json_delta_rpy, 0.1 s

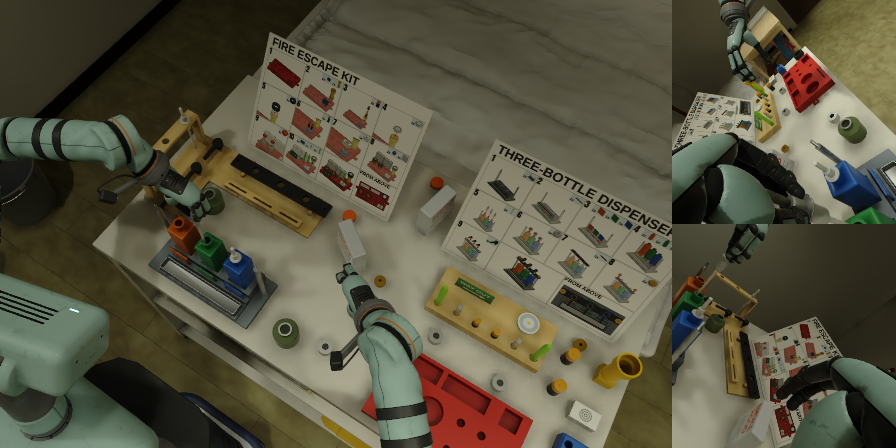R 490 -250 263, 14 16 -98, 63 75 21, 60, tips 12 3 104, 20 75 106, 5 75 105. L 469 85 271, 3 2 -100, -27 96 1, 5, tips 13 -29 104, 20 -47 105, 6 -47 106. Base. Camera 203 -406 1192, 38 25 -89, 54 -84 0

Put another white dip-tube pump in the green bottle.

{"left": {"position": {"x": -0.2, "y": -0.4, "z": -8.4}, "grip": 0.00}}
